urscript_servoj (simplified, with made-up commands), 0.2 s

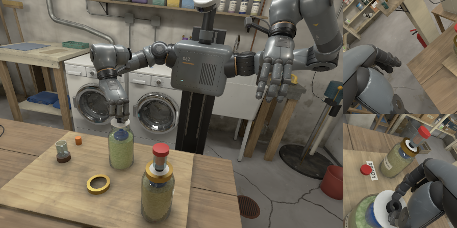R joints 37 60 -18 116 80 -79 -2, 566 -192 218, 0 0 -100, 64 77 0, 9, tips 16 26 123, 25 59 125, 6 45 64, -14 43 57. L joints 87 87 -51 99 -91 85 -145, 545 226 403, 0 0 -100, -100 0 0, 96, tips 17 13 122, 29 -106 123, 6 -107 125, -18 -107 121. Torso joints 613. Base. Camera 1100 114 563, -86 -20 -46, -28 96 9
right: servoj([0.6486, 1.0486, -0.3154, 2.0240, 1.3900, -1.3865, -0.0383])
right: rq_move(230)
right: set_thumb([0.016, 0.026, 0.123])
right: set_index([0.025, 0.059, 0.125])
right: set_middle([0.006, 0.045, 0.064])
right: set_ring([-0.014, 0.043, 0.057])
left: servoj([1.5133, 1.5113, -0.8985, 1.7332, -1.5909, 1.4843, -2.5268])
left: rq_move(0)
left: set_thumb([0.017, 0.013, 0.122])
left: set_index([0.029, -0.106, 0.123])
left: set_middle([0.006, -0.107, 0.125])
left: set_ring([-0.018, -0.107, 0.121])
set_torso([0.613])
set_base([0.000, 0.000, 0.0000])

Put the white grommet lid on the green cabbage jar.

right: servoj([0.6180, 1.0448, -0.3004, 2.0243, 1.3963, -1.3603, -0.0512])
right: rq_move(255)
right: set_thumb([0.019, 0.038, 0.120])
right: set_index([0.024, 0.047, 0.121])
right: set_ring([-0.013, 0.043, 0.056])
left: servoj([1.5140, 1.5104, -0.8986, 1.7332, -1.5915, 1.4851, -2.5260])
